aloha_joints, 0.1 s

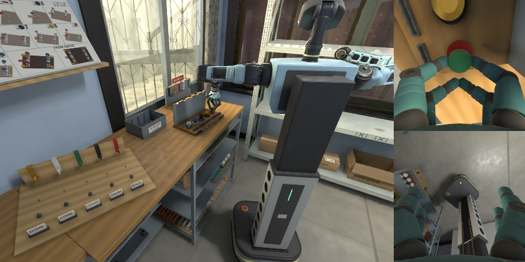R joints 122 84 -110 132 -80 97 1, 347 -301 271, 0 0 -100, -68 -73 0, 112, tips 19 -66 131, 19 66 131, -19 66 131, -19 -66 131. L joints 76 64 -97 82 -94 70 66, 491 404 65, 0 0 -100, 69 73 0, 27, tips 19 22 130, 19 -22 131, -19 -6 126, -19 5 126. Torso joints 822. Base. Camera -873 420 676, 85 7 -52, 9 -100 0
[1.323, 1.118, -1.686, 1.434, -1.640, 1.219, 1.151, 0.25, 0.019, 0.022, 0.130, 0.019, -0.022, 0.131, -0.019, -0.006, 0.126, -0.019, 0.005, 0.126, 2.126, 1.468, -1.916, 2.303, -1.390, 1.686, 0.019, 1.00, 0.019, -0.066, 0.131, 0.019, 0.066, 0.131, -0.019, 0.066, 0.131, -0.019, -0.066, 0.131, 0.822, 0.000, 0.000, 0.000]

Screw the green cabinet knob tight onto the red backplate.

[1.315, 1.147, -1.681, 1.495, -1.657, 1.219, 0.569, 0.11, 0.019, 0.004, 0.124, 0.019, 0.004, 0.120, -0.019, 0.003, 0.121, -0.019, -0.005, 0.121, 2.125, 1.467, -1.916, 2.302, -1.390, 1.686, 0.019, 1.00, 0.019, -0.066, 0.131, 0.019, 0.066, 0.131, -0.019, 0.066, 0.131, -0.019, -0.066, 0.131, 0.822, 0.000, 0.000, 0.000]
